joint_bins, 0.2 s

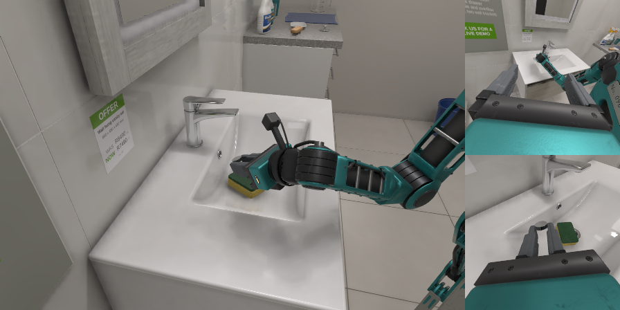R joints 15 9 9 103 -51 -91 -131, 437 -498 880, 12 -87 -47, -97 -21 13, 22. L joints 48 26 -2 141 -88 86 12, 312 64 1191, 26 -93 -26, -96 -28 1, 94. Torso joints 169. Camera 729 -57 1275, -43 -70 -57, -85 52 0

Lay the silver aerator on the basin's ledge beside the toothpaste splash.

135 122 126 134 145 120 108 0 128 128 128 128 128 128 128 255 128
